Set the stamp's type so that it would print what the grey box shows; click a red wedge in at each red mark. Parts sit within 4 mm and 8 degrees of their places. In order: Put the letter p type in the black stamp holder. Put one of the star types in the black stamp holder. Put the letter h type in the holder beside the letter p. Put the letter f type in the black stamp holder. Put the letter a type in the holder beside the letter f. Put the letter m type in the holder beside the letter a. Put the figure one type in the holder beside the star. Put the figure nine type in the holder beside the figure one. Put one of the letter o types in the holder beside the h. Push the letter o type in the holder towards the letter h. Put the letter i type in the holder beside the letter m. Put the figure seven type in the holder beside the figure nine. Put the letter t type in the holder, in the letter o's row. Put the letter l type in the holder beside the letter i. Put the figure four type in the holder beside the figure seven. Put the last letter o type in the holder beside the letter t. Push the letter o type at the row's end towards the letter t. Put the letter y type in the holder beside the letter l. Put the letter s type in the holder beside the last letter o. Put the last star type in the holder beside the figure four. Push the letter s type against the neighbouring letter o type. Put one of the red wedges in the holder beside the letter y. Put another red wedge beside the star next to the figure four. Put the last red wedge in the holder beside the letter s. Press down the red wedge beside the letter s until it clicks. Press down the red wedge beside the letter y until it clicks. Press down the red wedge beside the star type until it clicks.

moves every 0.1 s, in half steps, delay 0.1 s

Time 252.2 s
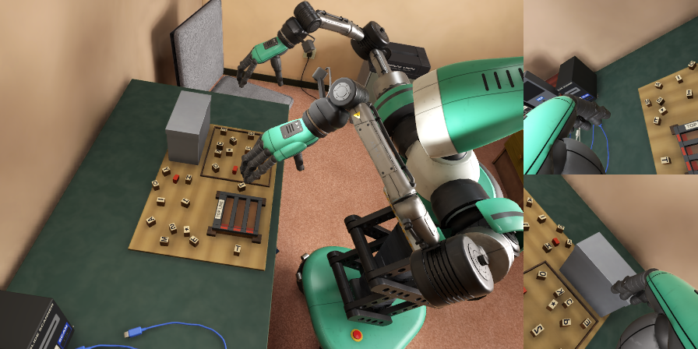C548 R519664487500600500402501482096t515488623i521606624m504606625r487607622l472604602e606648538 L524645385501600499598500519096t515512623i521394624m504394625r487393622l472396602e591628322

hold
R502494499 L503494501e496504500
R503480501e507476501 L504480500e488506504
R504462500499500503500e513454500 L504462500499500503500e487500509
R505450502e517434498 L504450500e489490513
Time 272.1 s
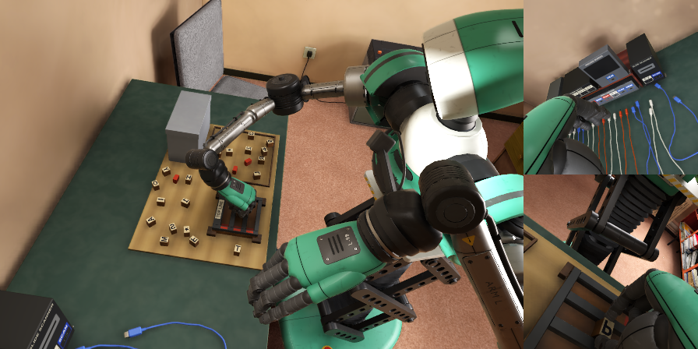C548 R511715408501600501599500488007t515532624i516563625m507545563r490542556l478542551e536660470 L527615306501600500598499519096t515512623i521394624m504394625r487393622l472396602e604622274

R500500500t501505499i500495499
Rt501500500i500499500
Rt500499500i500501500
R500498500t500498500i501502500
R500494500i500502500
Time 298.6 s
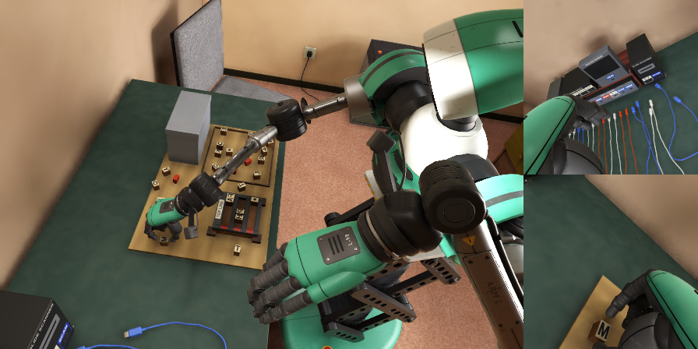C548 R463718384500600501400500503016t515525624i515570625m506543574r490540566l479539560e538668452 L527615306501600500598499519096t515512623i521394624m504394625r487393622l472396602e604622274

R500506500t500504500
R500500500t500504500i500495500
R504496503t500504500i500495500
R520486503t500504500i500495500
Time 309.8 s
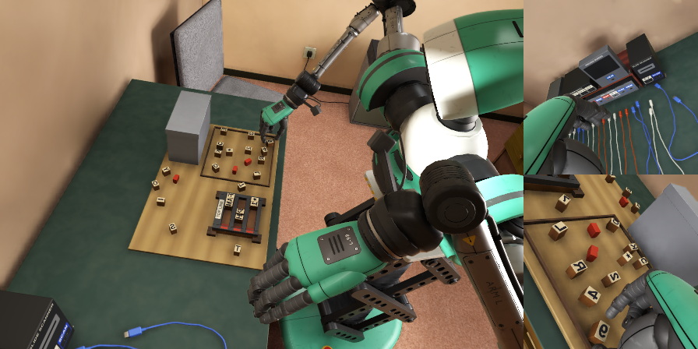C548 R534717486501600500408501461017t515524624i515568626m507544574r490540566l479539559e605605522 L528615306501600500598499519096t515512623i521394624m504394625r487393622l472396602e604622274

R500510500t500504500i500494500
R500504500t500504500i500494500
Rt500504500i501494500
R500496500t500505500i500497500
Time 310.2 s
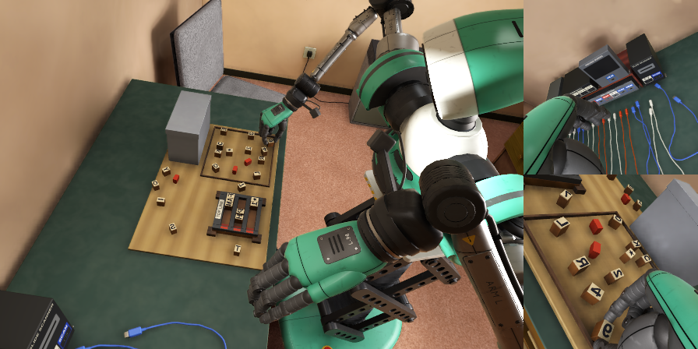C548 R534719486501600500408501461009t515528625i515563626m507544574r490540566l479539559e604607523 L528615306501600500598499519096t515512623i521394624m504394625r487393622l472396602e604622274

R499488498t501503499i501495498
R495476496t501507498i502491497m500500498r500501498l500501498
R478454480500504500500t501511496i502487495m500500497r500500497l501500497
R461438460500510500500i502488496
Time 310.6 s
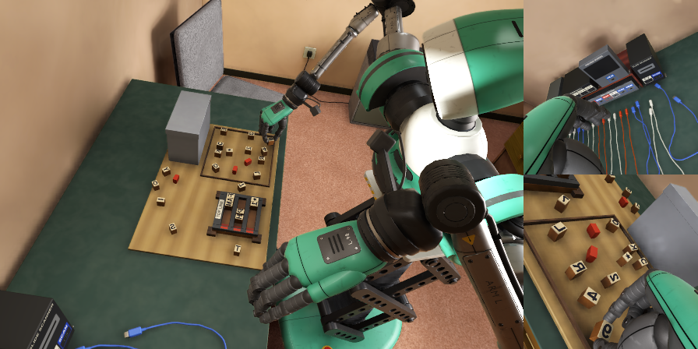C548 R534717486501600500408501461008t515529625i516561626m507544574r490540566l479539559e604605522 L528615306501600500598499519096t515512623i521394624m504394625r487393622l472396602e604622274

R440440432500516500500t501512497m500500497r500500497l501501497
R428454409500520500500m500500497r500500497l501500497
R429474395500522500500m500500497
R440488389500522500500m500500497r500500497l500500498
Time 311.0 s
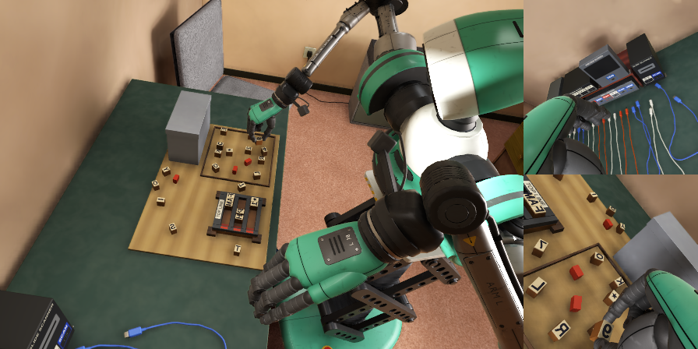C548 R523705473501600501404501471007t515529624i516560625m507544570r490540562l479540555e597603521 L528615306501600500598499519096t515512623i521394624m504394625r487393622l472396602e604622274

R454496386501522502500
R469498385501524502500m500500497r500500497l500501498
R485498381501524502500
R501500377501524502500m500500497r499501498
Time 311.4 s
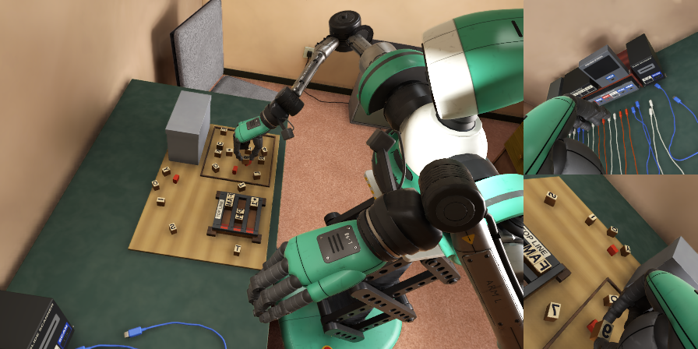C548 R512704446501600500401501489007t515529624i516560625m507544567r491540559l479540553e580635524 L527615307501600500598499519096t515512623i521394624m504394625r487393622l472396602e604622274

R518500374501524502500m500500497l500501499
R531500373500524500500e422630381
R537502388500520500500
R535508412501514502500m500501499r500501499l500501499
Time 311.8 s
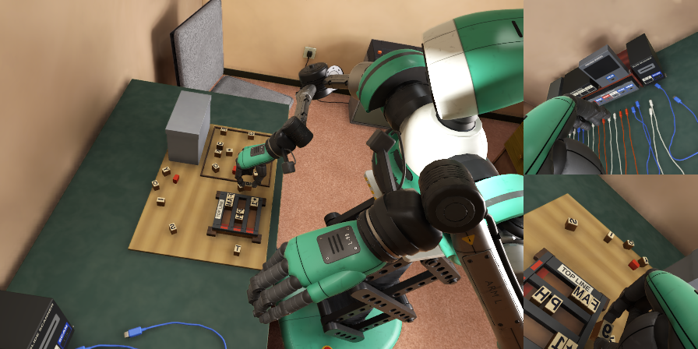C548 R515704423501600500400501504007t515529624i516560625m507544564r490541557l479541552e564668504 L527615306501600500598499519096t515512623i521394624m504394625r487393622l472396602e604622274

R526522446500508500500
R515534476500504500500
R506534495t502512497i501489497r500502499
R502526499
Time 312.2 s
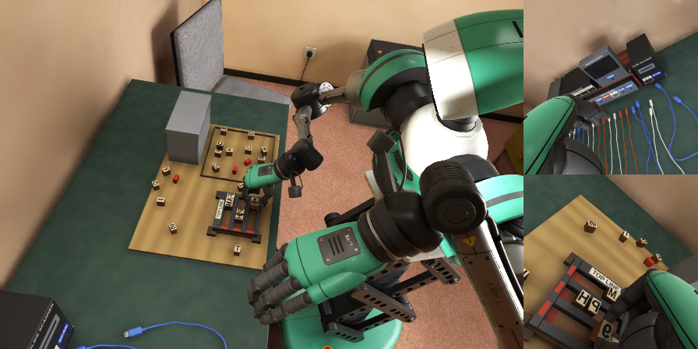C548 R521709410500600500401500511008t515529624i516560625m507545563r490542556l478542551e559678490 L528615306501600500598499519096t515512623i521394624m504394625r487393622l472396602e604622274

R500514500
hold
hold
hold
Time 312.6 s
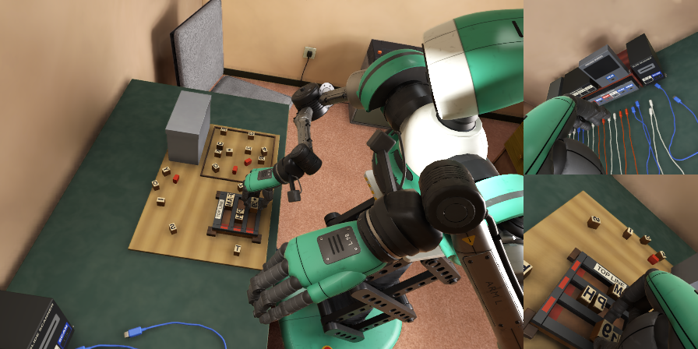C548 R521712410500600500401500511008t516530624i515561626m507545563r490543556l478542551e560679490 L528615306501600500598499519096t515512623i521394624m504394625r487393622l472396602e604622274

hold
R499504503500498500500
R497508504500496500500
R500510504
R501510502500498500500
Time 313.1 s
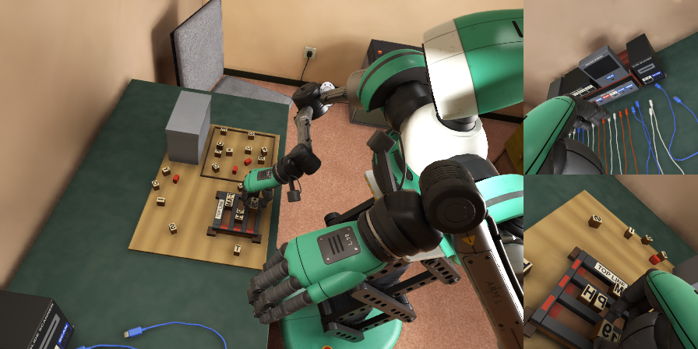C548 R520713411500600500400500509008t516530624i515561626m507545563r490543556l478542551e561679491 L528615306501600500598499519096t515512623i521394624m504394625r487393622l472396602e604622274

R501510502
R499510503
hold
hold
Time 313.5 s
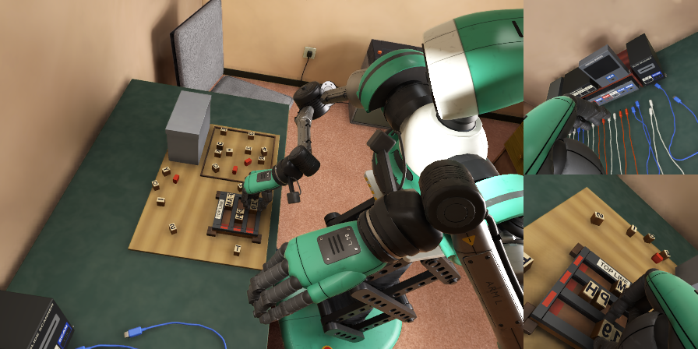C548 R521715411500600500400500509008t516530624i515561626m507545563r490543556l478542551e561679492 L528615306501600500598499519096t515512623i521394624m504394625r487393622l472396602e604622274

R500500500
hold
Rt501511497
Rt500505499i501494499
R500500500t500499500i500501500
hold
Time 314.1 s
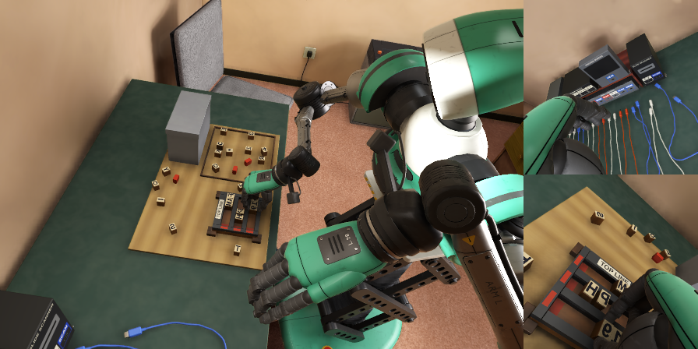C548 R521715411500600500400500509008t516530624i515561626m507545563r490543556l478542551e562679492 L528615306501600500598499519096t515512623i521394624m504394625r487393622l472396602e604622274

Rt500498500i500502500
R501498502t500498500i499502500
R503496505t500497500i499504500
R503490505t500492500i500510500m500500502r500499502l500499501
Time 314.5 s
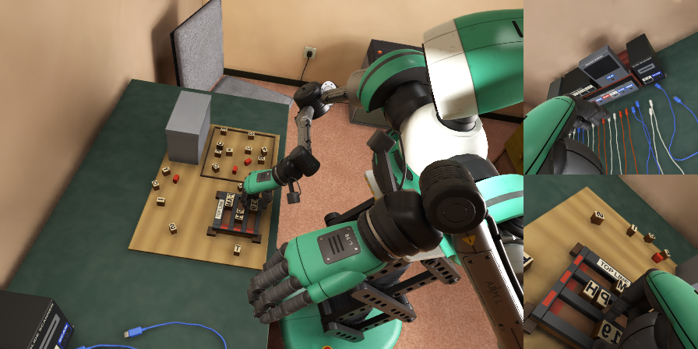C548 R521715411500600500400500509012t515527624i515563626m507545563r490543556l478542551e562679492 L528615306501600500598499519096t515512623i521394624m504394625r487393622l472396602e604622274

R502484504t500494500i500509499m500499507r500498506l500498505
R494480510500506500500t500496500m500499505r500498504l500498504
R482478523500514500500m499500506r500499507l501499506
R464480548500528500500m499500506r500499505e494482514
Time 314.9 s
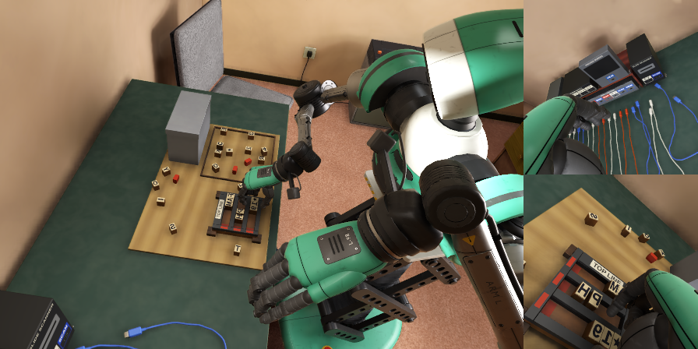C548 R520712413500600500401500512022t515521624i515572625m507544568r490541560l478540555e561678493 L528615306501600500598499519096t515512623i521394624m504394625r487393622l472396602e604622274

R443480577500546500500r500499505l501500504
R426486600500560500500r500500502l500500502
R418496611502566499500i500499500r500500501
R418510611502566499500m500500501
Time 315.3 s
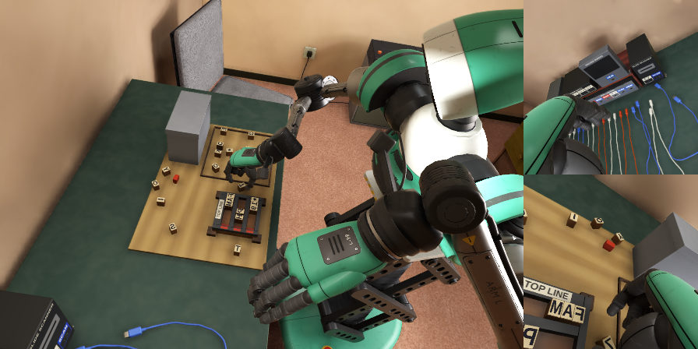C548 R508709430500600500411500545023t515521624i515573625m506544573r490540566l479539559e561675497 L528615306501600500598499519096t515512623i521394624m504394625r487393622l472396602e604622274

R421524604500562500500e497492504
R438530584500550500500
R456524559501536502500
R477516530501520502500
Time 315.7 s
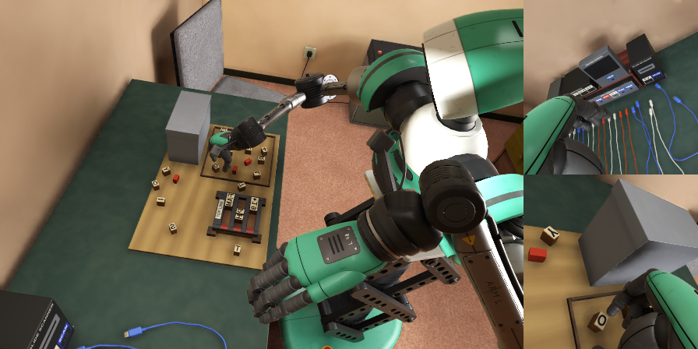C548 R493713450501600500435501576022t515521624i515573625m506544574r490540566l478539559e561673498 L527615306501600500598499519096t515512623i521394624m504394625r487393622l472396602e605622274

R492506511
hold
hold
R500502500t500501500i500501500
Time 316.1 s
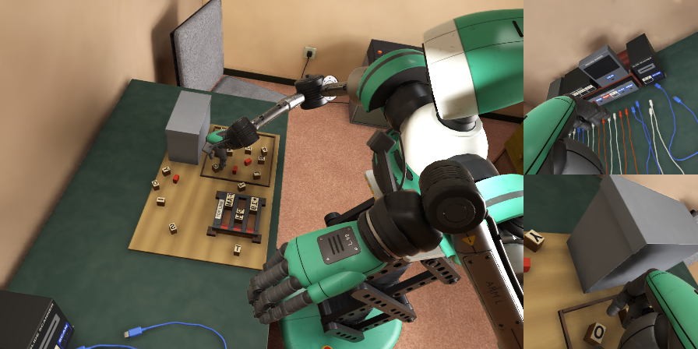C548 R491715452500600500440500580022t515521624i515573625m506544574r490540566l478539559e561674497 L528615306501600500598499519096t515512623i521394624m504394625r487393622l472396602e605622274

R500510500t500505500i500496500
R500520500
R500522500t500505500
R502518499t500505500i500496500
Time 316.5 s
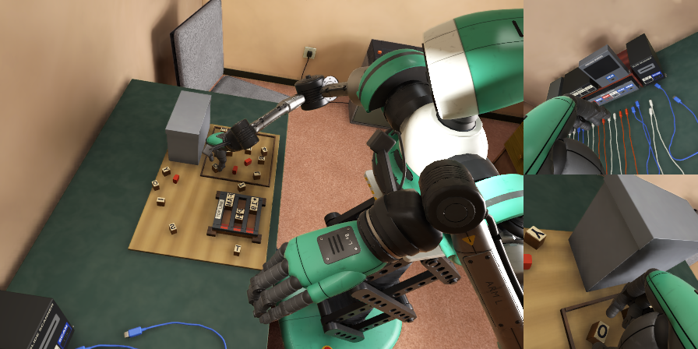C548 R491717452500600500440500580017t515525624i515570625m506544574r490540566l478539559e561674497 L528615306501600500598499519096t515512623i521394624m504394625r487393622l472396602e605622274

R502510499i500496500
Rt500504500i500496500
Rt500504500i500496500
R501496497t500504500i500496500
R505488484502492499500t500504500i500496500
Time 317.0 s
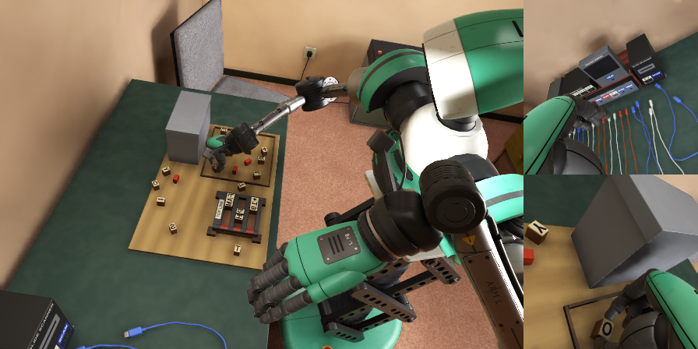C548 R491719452500600500440500580009t515530624i515566625m506544574r490540566l478539559e562675497 L528615306501600500598499519096t515512623i521394624m504394625r487393622l472396602e604622274

R513476464500484500500t500501499i500499499
R526454428500470500500t500505498i500495498m500500499r500500499
R537434397500456500500t500510497i501491497m500500497r500500497l501500497e472496476
R544422378500446500500t500511497i501489497e463496463
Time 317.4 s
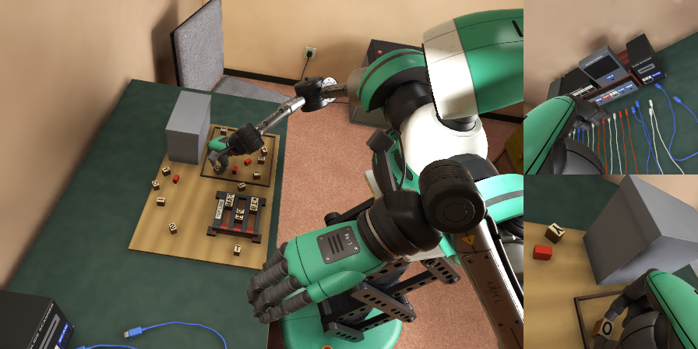C548 R493716447500600501434500575008t515531625i515565625m506544574r490540566l478539559e560675495 L527615306501600500598499519096t515512623i521394624m504394625r487393622l472396602e604622274

R547426369500444500500t501511497m500500497r500500497e458500450
R550446366499442498500t501510497m500500497r500500497l501500498e460504440
R547470369499444498500m500500497l500500498e466506439
R541502388500450500500m500500497r500500497l500500498
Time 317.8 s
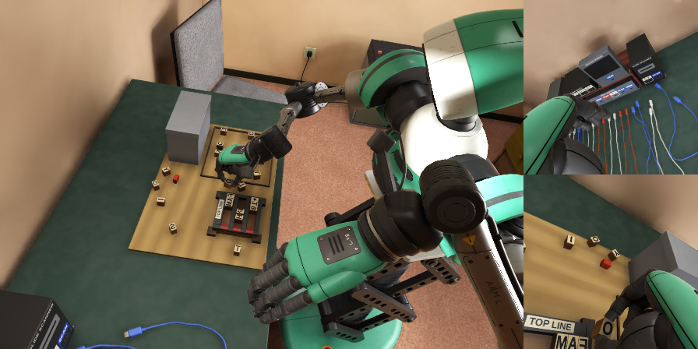C548 R503700418500600501408500540006t515532624i515563625m506544570r490540562l479539556e552675485 L528615306501600500598499519096t515512623i521394624m504394625r487393622l472396602e604622274

R532528411498460501500
R520550447499476498500m500500497r500501497l500501498
R509558477499490498500
R502550495
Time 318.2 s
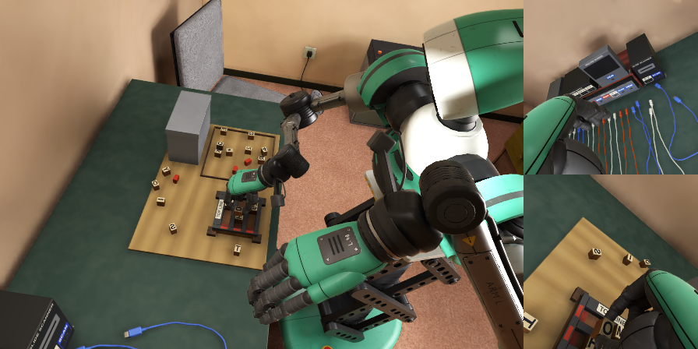C548 R510704399500600501401500512006t515532624i515563625m506544567r490540559l479540554e550678477 L528615306501600500598499519096t515512623i521394624m504394625r487393622l472396602e604622274

R500532500498500501500m500500497r499501498l500501498
R501514502
hold
hold
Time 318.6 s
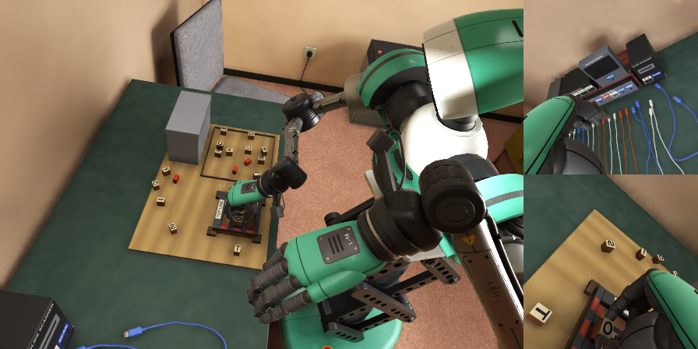C548 R511712398500600501401500511006t515533624i515564625m506544564r490542557l478541551e552680477 L527615306501600500598499519096t515512623i521394624m504394625r487393622l472396602e605622274

R500500500m500501499r500502499
hold
R501504502
R503508501
R502512504
R502512504
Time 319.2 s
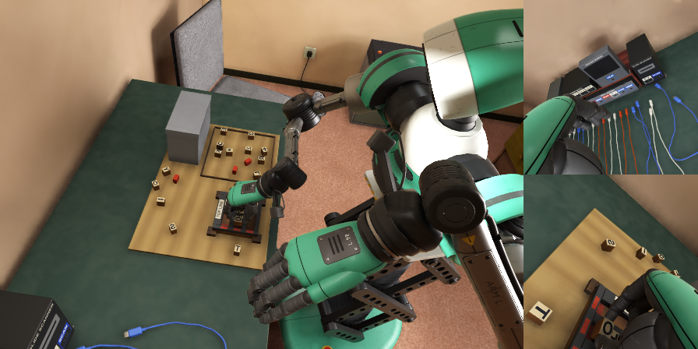C548 R511713398500600501401500511006t515533624i515564625m506545562r490543556l478541551e553680478 L528615306501600500598499519096t515512623i521394624m504394625r487393622l472396602e605622274

R499510503
R501508502
R501506502
hold
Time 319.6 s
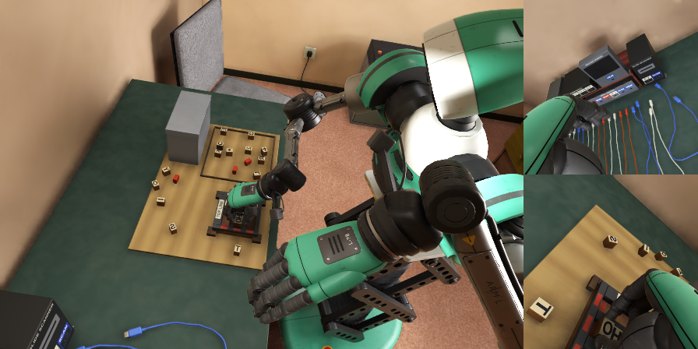C548 R511715399500600501401500511006t515533624i515564625m506545562r490543556l478541551e553681478 L528615306501600500598499519096t515512623i521394624m504394625r487393622l472396602e605622274

hold
R500500500t501509498i501491498
Rt501504499i501496499
Rt500499500i500500499
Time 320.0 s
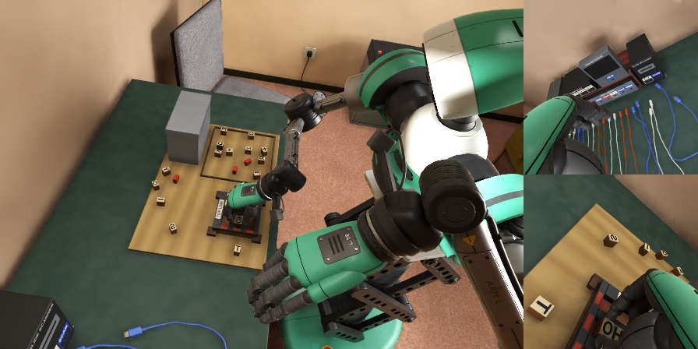C548 R511715399500600501401500511007t515532624i515564625m506545562r490543556l478541551e554681479 L528615306501600500598499519096t515512623i521394624m504394625r487393622l472396602e605622274

R500498500t500499500i500501500
R500494500t500498500i500502500
R500488500t500498500i500502500
R500484500
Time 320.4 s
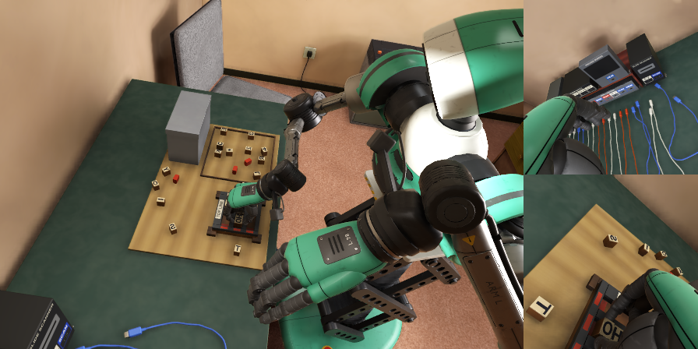C548 R511715399500600501401500511010t515530624i515566625m506545562r490543556l478541551e554681479 L528615306501600500598499519096t515512623i521394624m504394625r487393622l472396602e605622274

R500480500t500497500i500501500m500499502r500499502l500499501e491490500
R496480497m500499507r500498504l500499503
R493482495t500498500m500498507r500496505
R479490486m500498505r500498506l501499506
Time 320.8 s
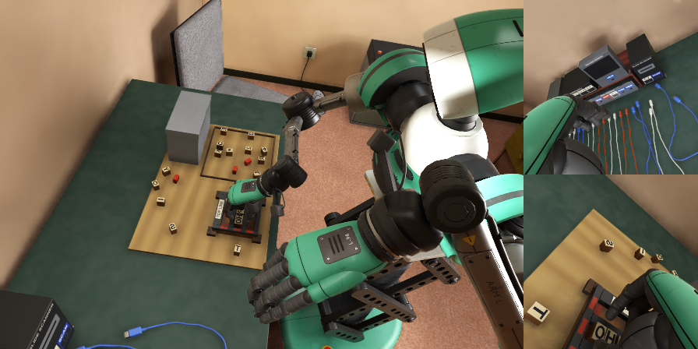C548 R510711399500600501401500511013t515527624i515567625m506544566r490542558l478540553e552679478 L528615306501600500598499519096t515512623i521394624m504394625r487393622l472396602e605622274

R468498478t500499500m500500505r500500504l500500504
R474512480m500501505r500500503l500500503
R486522490r500500502l500500502
R494524497r500500502
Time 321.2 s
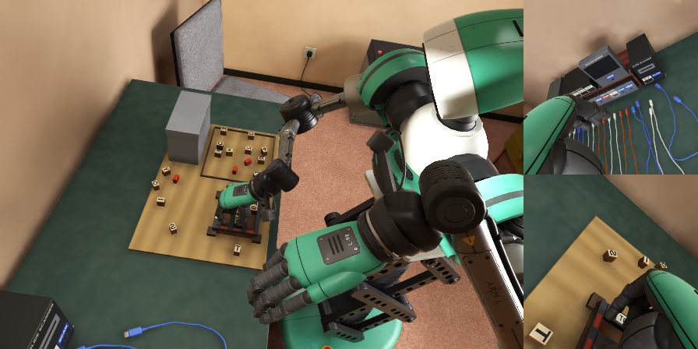C548 R505712395500600501401500511013t515527624i515567625m507543573r490540563l478540557e550679474 L527615306501600500598499519096t515512623i521394624m504394625r487393622l472396602e605622274

R498518501r500500502
R502510508l501500501
R505504518r500500501
R505502531
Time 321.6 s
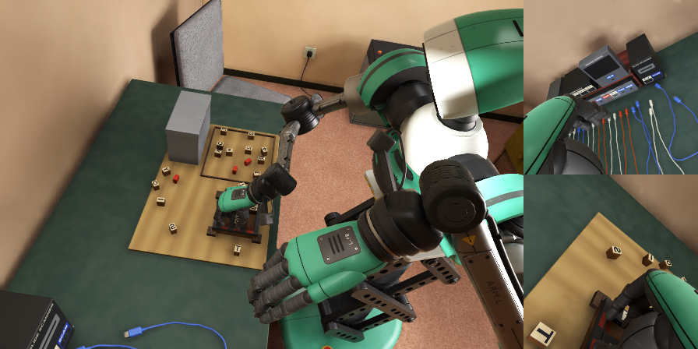C548 R505715396500600501401500511014t515527624i515567625m507544574r490540566l479540559e551680474 L528615306501600500598499519096t515512623i521394624m504394625r487393622l472396602e605622274

R505502545l500499501
R506500551
R505500549e514484549
R504500538
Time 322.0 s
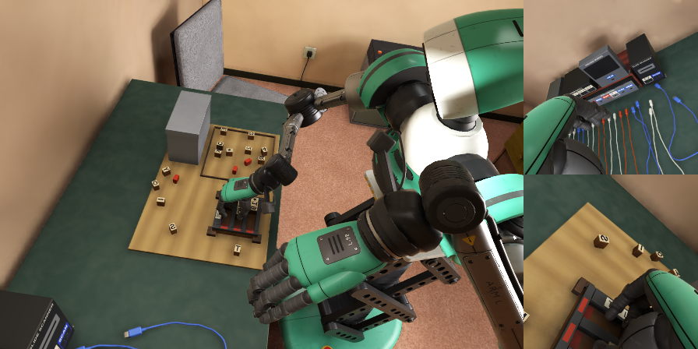C548 R506716403500600501401500511014t515527624i515567625m507544574r490540566l479539560e554679482 L527615306501600500598499519096t515512623i521394624m504394625r487393622l472396602e605622274

R502502526
hold
R500500504
hold
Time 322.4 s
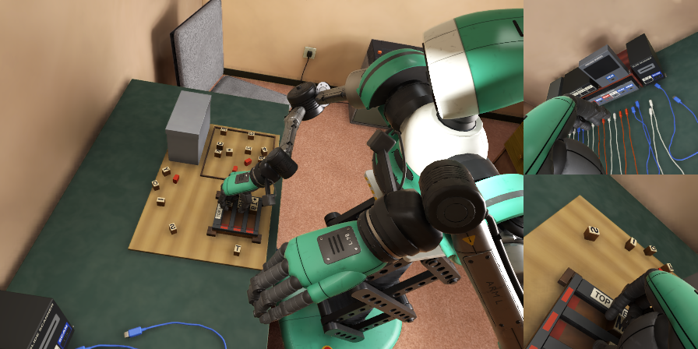C548 R507716409500600501401500511014t515527624i515567625m507544574r490540566l479539560e556677488 L528615306501600500598499519096t515512623i521394624m504394625r487393622l472396602e605622274

hold
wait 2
R500498496t500494500i500505500
R496494493t500493500
R480490488t500494500
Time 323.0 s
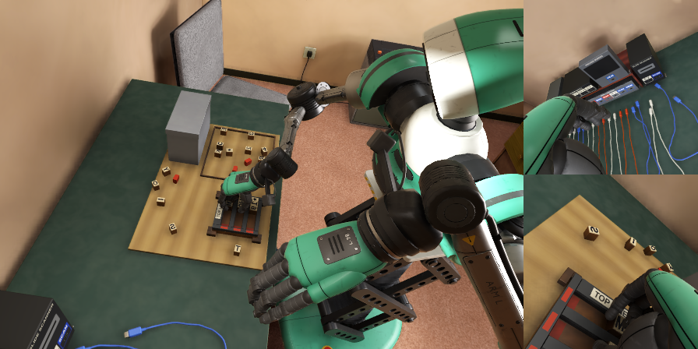C548 R507716409500600501401500511015t515526624i515568625m507544574r490540566l479539560e556677488 L528615306501600500598499519096t515512623i521394624m504394625r487393622l472396602e605622274

R458486484500498500500t500498500
R420486476500496500500
R385490479500496500500t500501500
R363494493498494501500e456476460
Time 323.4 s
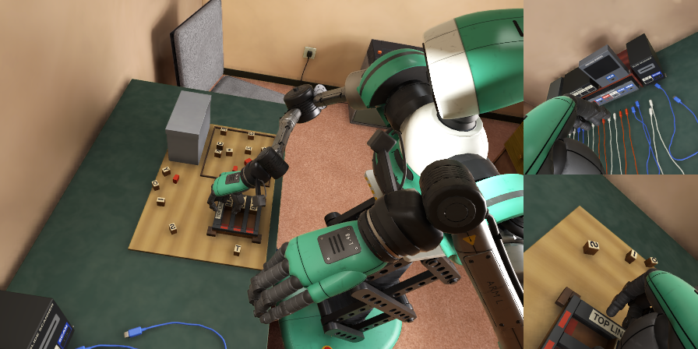C548 R498714406500600501401500510022t515520624i515572625m507544574r490540566l479539560e552676483 L528615306501600500598499519096t515512623i521394624m504394625r487393622l472396602e605622274

R357498511498494501500e460470467
R362502534498496501500e467470476
R376504549499496503500
R408506548499496503500
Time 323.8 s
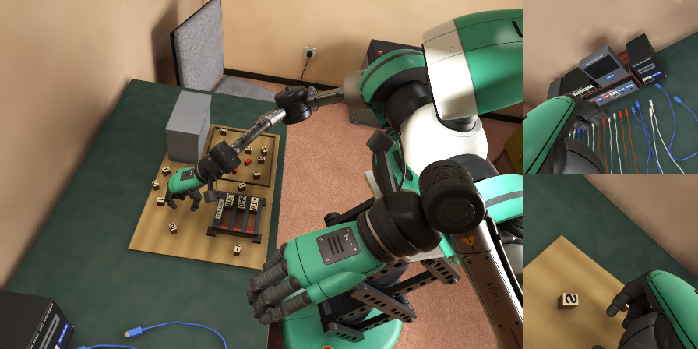C548 R469713407501600501400501507022t515521624i515572625m507544574r490540566l479539560e544671475 L527615306501600500598499519096t515512623i521394624m504394625r487393622l472396602e604622274

R442506537
R473504521
hold
R500500500
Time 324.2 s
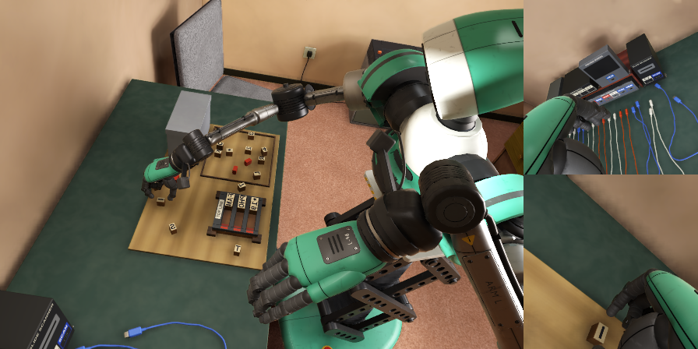C548 R455715415501600501400501505022t515521624i515572625m507544574r490540566l479539560e541668473 L527615306501600500598499519096t515512623i521394624m504394625r487393622l472396602e604622274

hold
hold
hold
R500510500t500505500i500497500
R500520500
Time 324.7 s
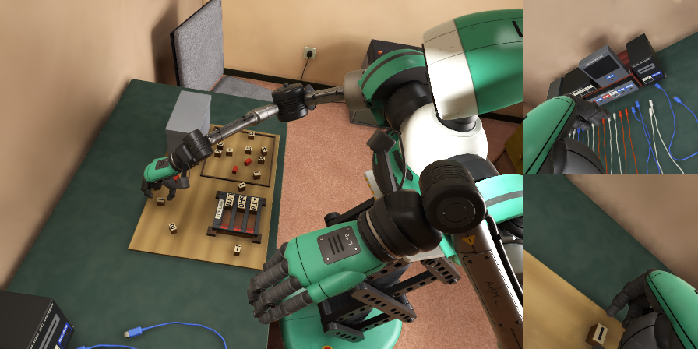C548 R455715415500600501400500505022t515521624i515572625m507544574r490540566l479539560e541668473 L527615306501600500598499519096t515512623i521394624m504394625r487393622l472396602e604622274

R500524500500498500500
R500518500t500504500i500497500
R501510502t500503500i500497500
Rt500503500
